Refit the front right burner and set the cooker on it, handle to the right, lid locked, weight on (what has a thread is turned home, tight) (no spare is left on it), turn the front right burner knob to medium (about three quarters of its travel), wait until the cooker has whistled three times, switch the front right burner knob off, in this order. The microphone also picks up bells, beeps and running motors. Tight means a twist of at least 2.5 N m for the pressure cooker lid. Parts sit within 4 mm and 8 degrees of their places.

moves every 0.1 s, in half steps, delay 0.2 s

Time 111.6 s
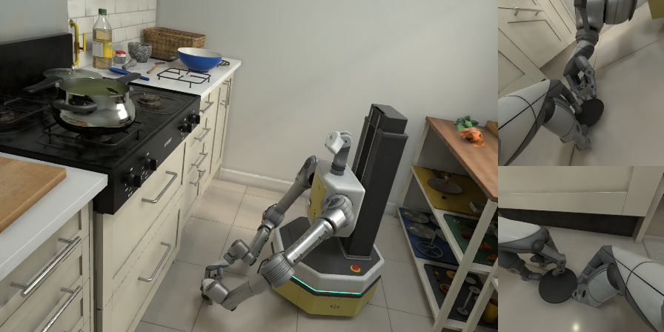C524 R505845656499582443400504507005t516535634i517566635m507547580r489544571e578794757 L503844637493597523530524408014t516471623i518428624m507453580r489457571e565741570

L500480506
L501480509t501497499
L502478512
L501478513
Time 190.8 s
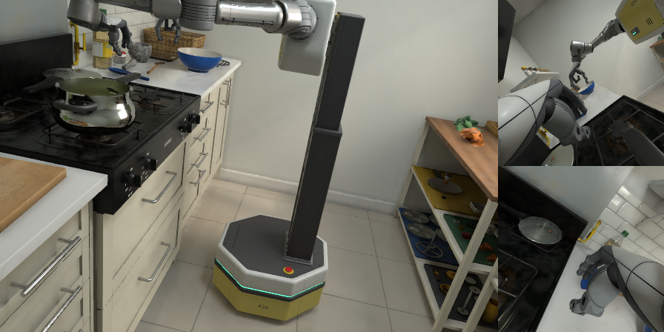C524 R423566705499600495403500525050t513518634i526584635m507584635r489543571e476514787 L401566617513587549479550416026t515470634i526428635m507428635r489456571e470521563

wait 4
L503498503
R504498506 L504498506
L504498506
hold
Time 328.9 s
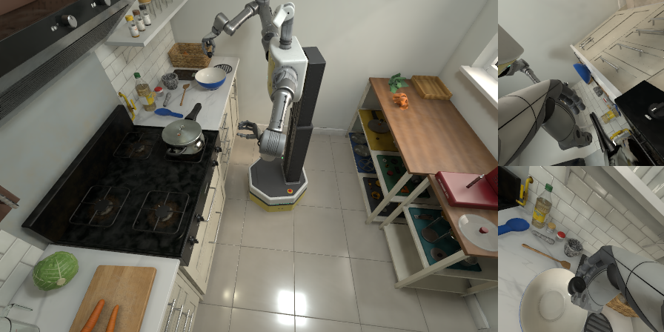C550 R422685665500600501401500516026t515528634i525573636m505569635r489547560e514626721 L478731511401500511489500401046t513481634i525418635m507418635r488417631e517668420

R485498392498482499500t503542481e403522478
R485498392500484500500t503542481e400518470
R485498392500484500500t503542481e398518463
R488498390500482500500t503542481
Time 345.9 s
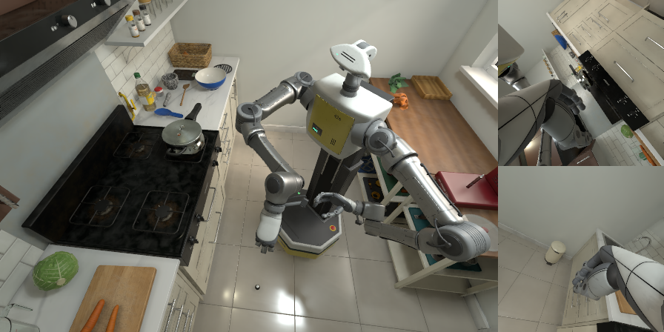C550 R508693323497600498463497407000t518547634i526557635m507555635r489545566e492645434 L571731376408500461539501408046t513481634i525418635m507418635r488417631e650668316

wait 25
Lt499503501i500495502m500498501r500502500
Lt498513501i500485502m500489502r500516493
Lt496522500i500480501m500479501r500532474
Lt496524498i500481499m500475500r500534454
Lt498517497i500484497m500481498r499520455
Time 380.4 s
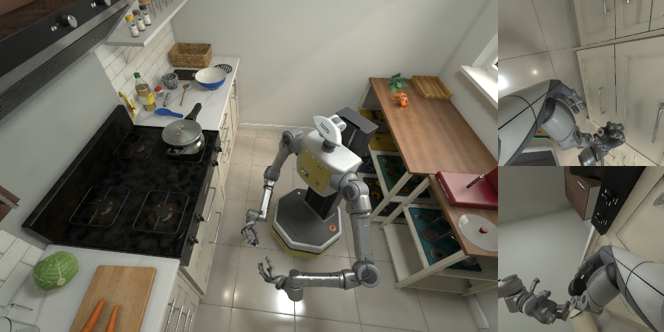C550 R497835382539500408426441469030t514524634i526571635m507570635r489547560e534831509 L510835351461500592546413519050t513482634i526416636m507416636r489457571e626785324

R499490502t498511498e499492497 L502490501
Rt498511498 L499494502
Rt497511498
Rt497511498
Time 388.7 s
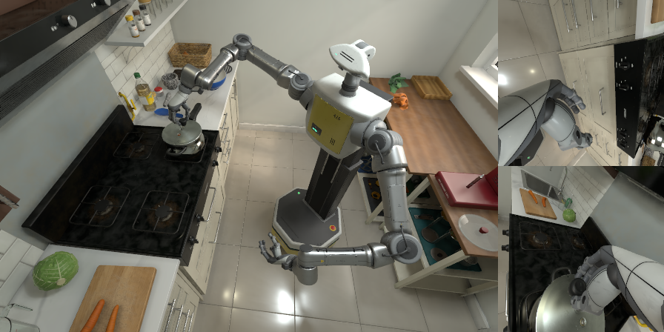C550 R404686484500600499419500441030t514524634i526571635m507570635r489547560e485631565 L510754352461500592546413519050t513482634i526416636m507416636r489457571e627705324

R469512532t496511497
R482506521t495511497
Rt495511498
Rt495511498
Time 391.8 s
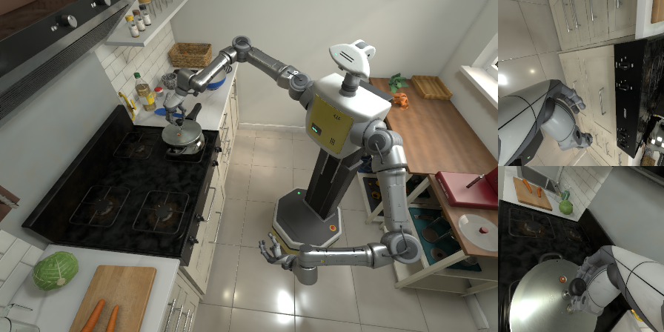C550 R397695493500600500419500441030t514524634i526571635m507570635r489547560e485634566 L510754352461500592546413519050t513482634i526416636m507416636r489457571e627705324

Rt495511498
Rt495511497
Rt495511497
Rt495511497
R502500501t495511498
R502504501t495511498
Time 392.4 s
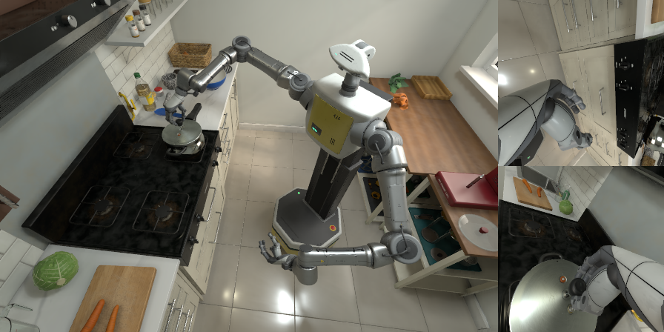C550 R397695493500600500419500441030t514524633i526571635m507570635r489547560e485634566 L510754352461500592546413519050t513482634i526416636m507416636r489457571e627705324

R503506499t495511498
R503506499t495511498
R504506500t495511498
R504506500t495511498
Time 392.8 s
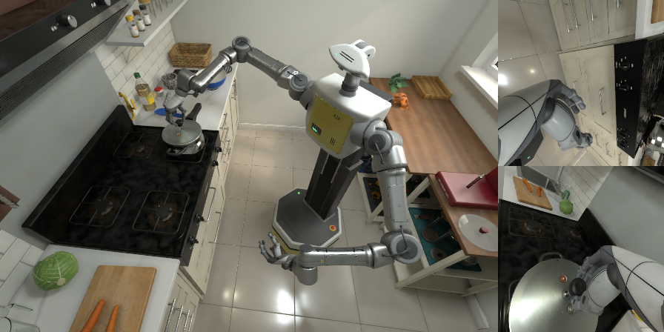C550 R397697493500600500419500441030t514524634i526571635m507570635r489547560e484635566 L510754352461500592546413519050t513482634i526416636m507416636r489457571e627705324

R502506501t495511497
R502508501t495511497
R504508502t495511497
R504506500t495511498
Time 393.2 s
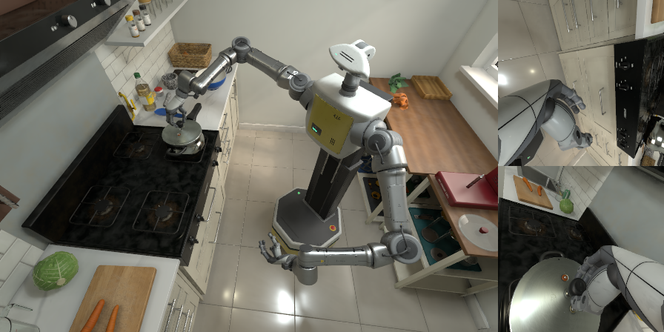C550 R397699493500600500420500441030t514524634i526571635m507570635r489547560e484635566 L510754352461500592546413519050t513482634i526416636m507416636r489457571e627705324

R504504500t495511498
R503502499t495511498
R502502501t495511498
Rt495511498
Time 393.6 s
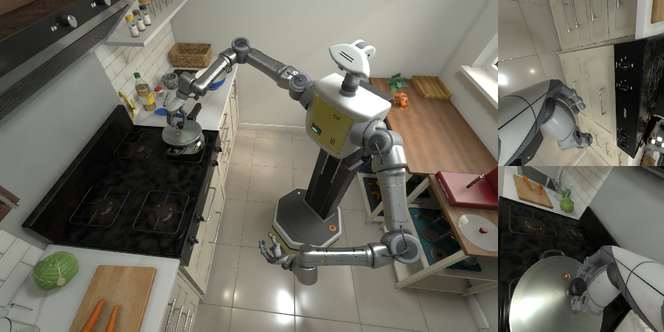C550 R397701493500600500419500441030t514524634i526571635m507570635r489547560e484636566 L510754352461500592546413519050t513482634i526416636m507416636r489457571e627705324

R503500499t495511497
R503500499t495511497
Rt495511497
Rt495511498
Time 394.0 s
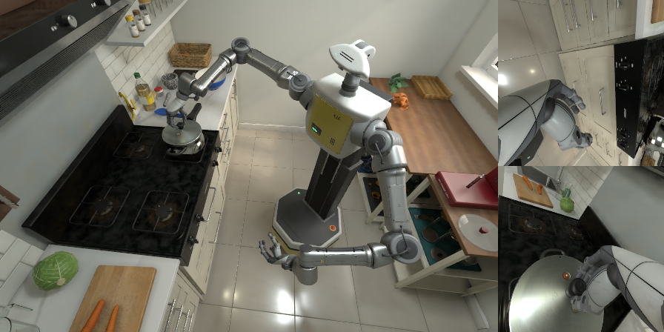C550 R397702493500600500419500441030t514524634i526571635m507570635r489547560e484636566 L510754352461500592546413519050t513482634i526416636m507416636r489457571e627705324

Rt495511498
Rt495511498
Rt495511498
Rt495511498
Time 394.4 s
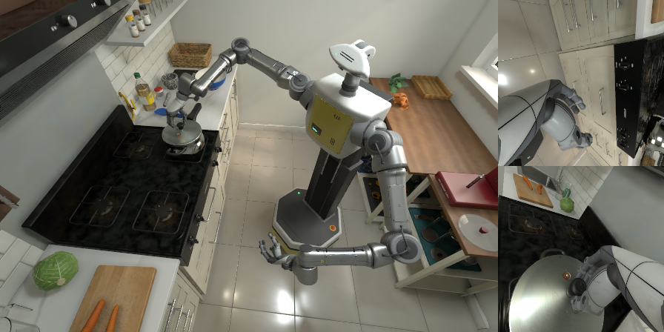C550 R397702493500600500419500441030t514524634i526571635m507570635r489547560e484636566 L510754352461500592546413519050t513482634i526416636m507416636r489457571e627705324

Rt495511498
R504500500t495511497
Rt495511497
Rt495511498
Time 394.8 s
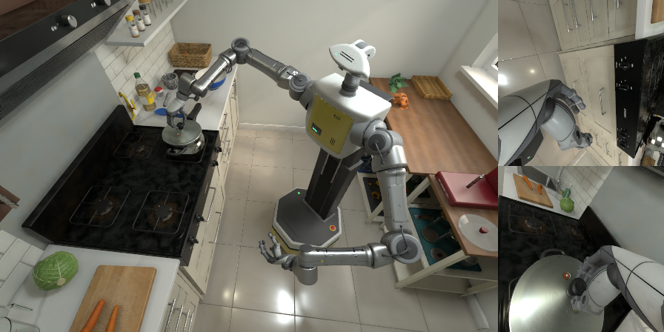C550 R397702493500600500419500441030t514524634i526571635m507570635r489547560e484636566 L510754352461500592546413519050t513482634i526416636m507416636r489457571e627705324

R502500501t495510498
Rt495510498
Rt495511498
Rt495511498
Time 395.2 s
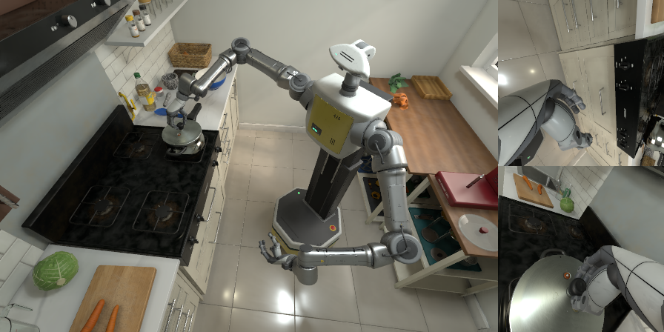C550 R397702493500600500419500441030t514524634i526571635m507570635r489547560e484636565 L510754352461500592546413519050t513482634i526416636m507416636r489457571e627705324

Rt495511498
Rt495511498
Rt495511498
Rt496522494i499491497m500490496r500499501
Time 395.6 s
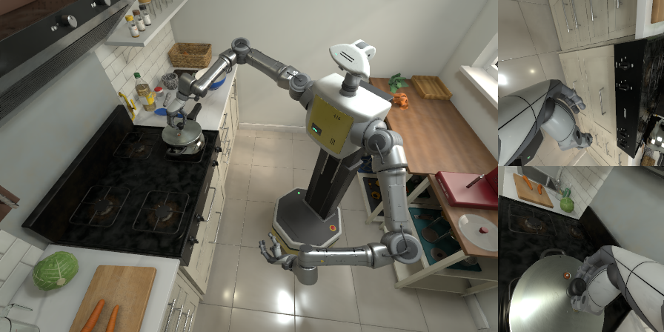C550 R397702493500600500419500441030t514524634i526571635m507570635r489547560e484636565 L510754352461500592546413519050t513482634i526416636m507416636r489457571e627705324

R504498500t499536487i498484495m499483493
Rt499519495i499492498m500491497
R502496501t500499500i500501500m500501500r500501499
Rt500498500
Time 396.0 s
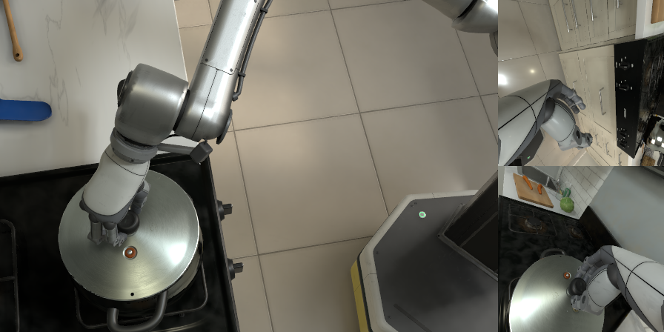C565 R464743337500600500441500419028t515526633i526571635m507570635r489546561e525677432 L613796236435500576538413532050t513482634i526416636m507416636r489457571e733746244

Rt500498500i499501500m500501500
Rt500499500i499501500m500501500
Rt500499500i500502500m500502500
Rt499495500i500505500m500505500r500500501
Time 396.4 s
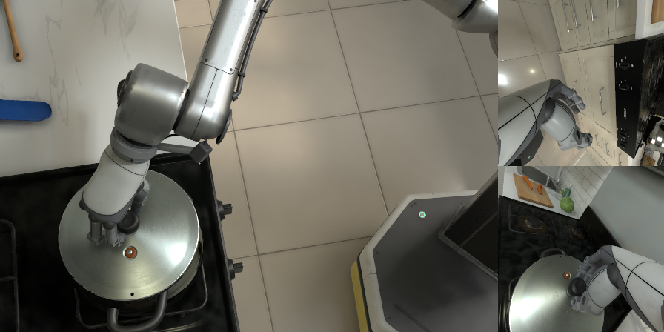C565 R464743337500600500441500419033t514522634i526572635m507571635r489547560e525677432 L614796236435500576538413532050t513482634i526416636m507416636r489457571e733746244

Rt499493500i500510500m500511500r500498505
Rt499495500r500497507
Rt500499500r500497507
Ri500502500r500499505
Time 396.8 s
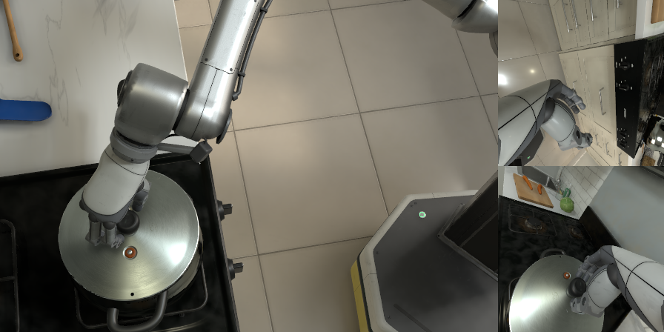C565 R464743337500600500441500419049t513516634i525581635m507582635r489545565e525677432 L614796236435500576538413532050t513482634i526416636m507416636r489457571e733746244

Rt500502500r500499504
hold
hold
R504470501
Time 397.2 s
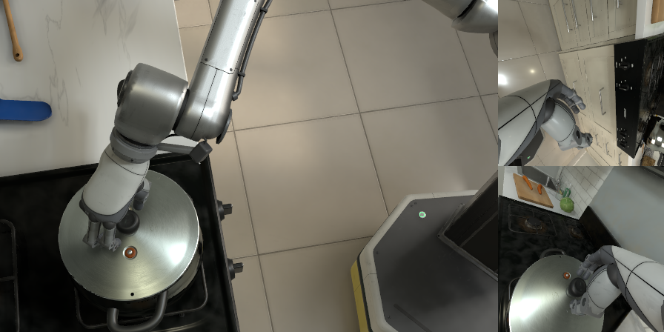C565 R464743337500600500441500419049t513518634i525583635m507583635r489543570e525677432 L614796236435500576538413532050t513482634i526416636m507416636r489457571e733746244

R504442501e501480493
R507428501502500501500
R514430499502500504500
R539450497501498514500
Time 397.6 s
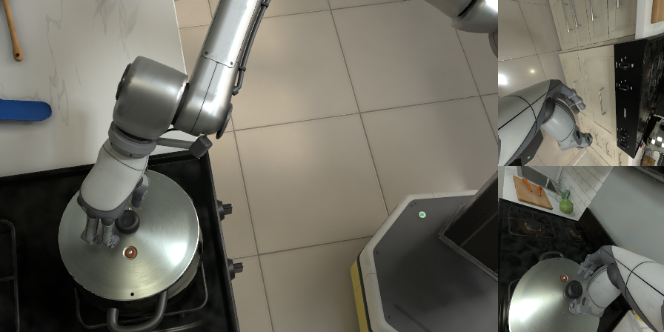C565 R464733337499600500441500419049t513518634i525583635m507583635r489543571e526674433 L613796236435500576538413532050t513482634i526416636m507416636r489457571e733746244

R565474495500494524500
R586504495500492531500
R595526494500492534500
R599536492500492534500
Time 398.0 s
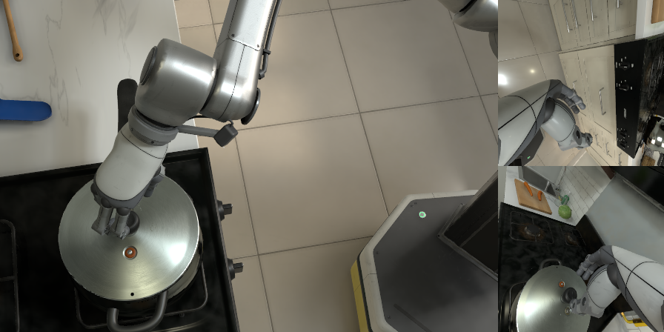C565 R473727336486599501443493418049t513518634i525583635m507583635r489543571e530671440 L614796236435500576538413532050t513482634i526416636m507416636r489457571e733746244

R597540491500490534500
R593542493500490534500
R589546497501490533500
R584550503503490534500
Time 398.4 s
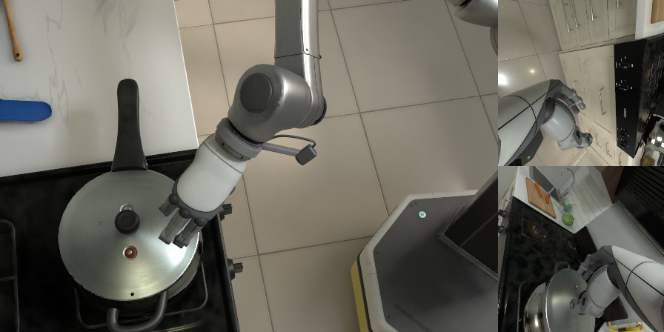C565 R492734334460592499453478415049t513518634i525583635m507583635r489543571e532674444 L614796236435500576538413532050t513482634i526416636m507416636r489457571e733746244

R576552510504490535500t500501500i500499500m500499500
R566556515505490534500t501504500i500496500m500495500
R557560520507490532500e478562473
R549564526508488531500t500504500i500499500m500499500e484562479
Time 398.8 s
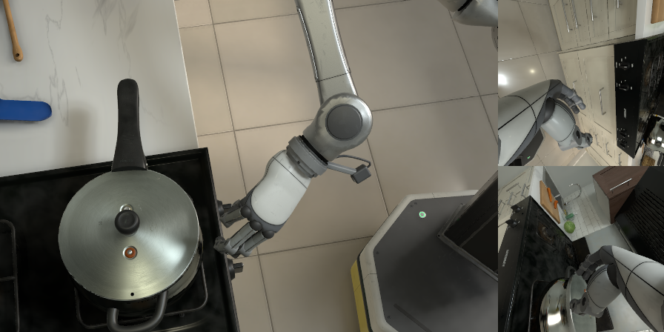C565 R510746336436576496468468411046t513519634i525582635m507582635r489543571e528684441 L614796236435500576538413532050t513482634i526416636m507416636r489457571e733746244

R542564528511488530500t501516497i499493499m499494498r500501498e487564481
R534568534511490530500t500500501i500499500m500499500r500500501e492568485
R528570537511490530500t500504500i500497500m500496500r500501500e497566495
R525574542512490529500t499493502i501502501m500503502r500500501e500560497
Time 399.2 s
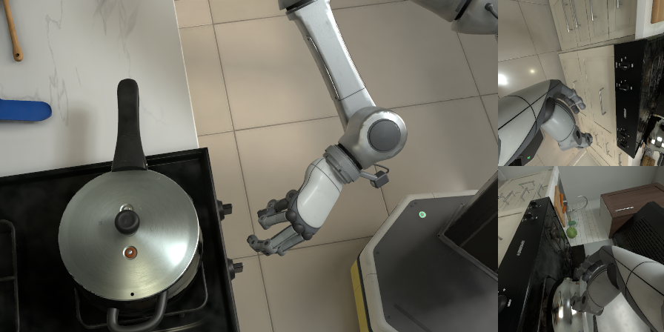C565 R518757341422562495481468407031t515529633i525577635m507576634r489544570e525698437 L614796236435500576538413532050t513482634i526416636m507416636r489457571e733746244

R518578547513490527500m500502501
R514580549513490527500t499496500
R512580550513490527500
R512578550513490527500e507552495
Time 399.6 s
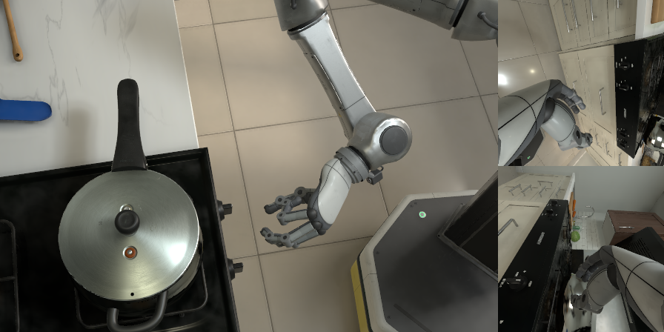C565 R522776351409541492497475403039t514523634i526578636m507578636r489544571e526711438 L614796236435500576538413532050t513482634i526416636m507416636r489457571e733746244

R512578550513490527500
R512578550513490527500
R512578550513490527500
R512580550513490527500
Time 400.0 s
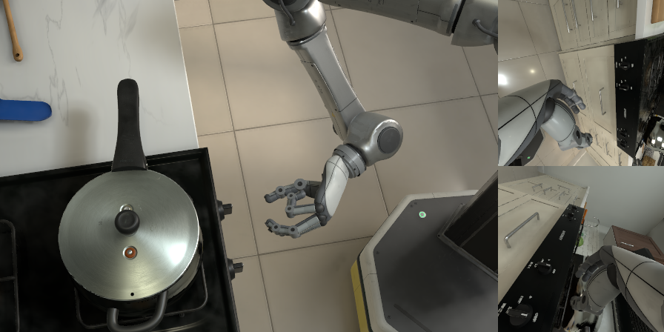C565 R525792362403522488509485402039t514523634i526578636m507578636r489544571e529723438 L614796236435500576538413532050t513482634i526416636m507416636r489457571e733746244

R511578549515490526500e518556492
R509566542512492523500e515548489
R507552535510494519500
R504530520
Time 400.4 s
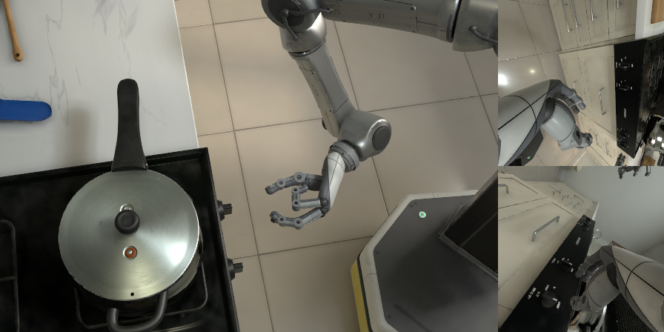C565 R526806371402506482518495402039t514523634i526578636m507578636r489544571e533735437 L614795236435500576538413532050t513482634i526416636m507416636r489457571e733746244

R502508507503500503500
hold
hold
hold
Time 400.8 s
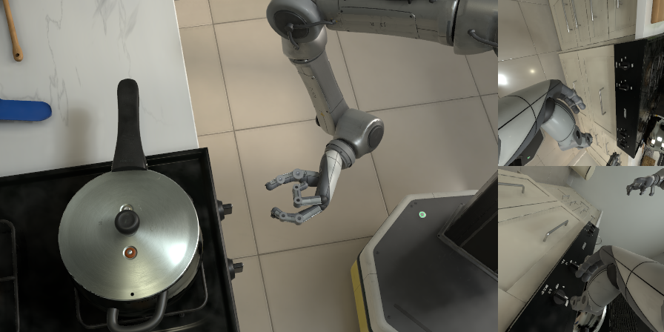C565 R527812374402499480520500402039t514523634i526578636m507578636r489544571e534738437 L614796236435500576538413532050t513482634i526416636m507416636r489457571e733746244

hold
hold
R502500501
hold
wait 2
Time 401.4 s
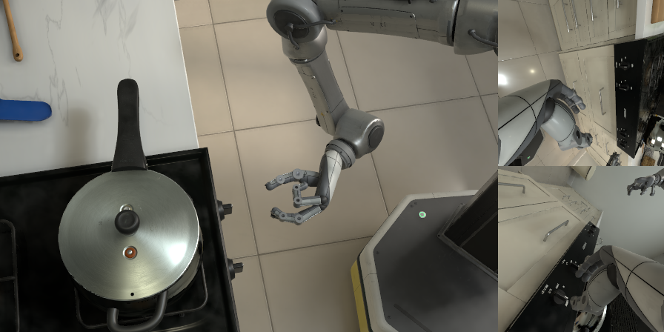C565 R527812374402500480520500402039t514523634i526578636m507578636r489544571e534738437 L614796236435500576538413532050t513482634i526416636m507416636r489457571e733746244

R472498492t501503500i500496500m500496500
R445498484t501505501i500494500m500494500
R430498480i500495500
R429498479t500503499m500498499
R444498486t500502500
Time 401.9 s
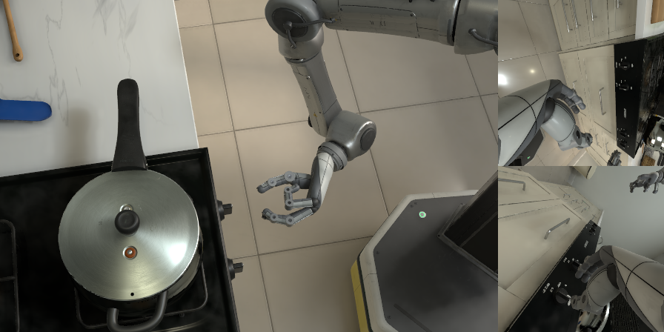C565 R519812372402500480520500402031t515526634i526574636m507574636r489544571e532735435 L614796236435500576538413532050t513482634i526416636m507416636r489457571e733746244

R461498490t500501500e489488485
R471498494
R478498495m500500501
R489498498
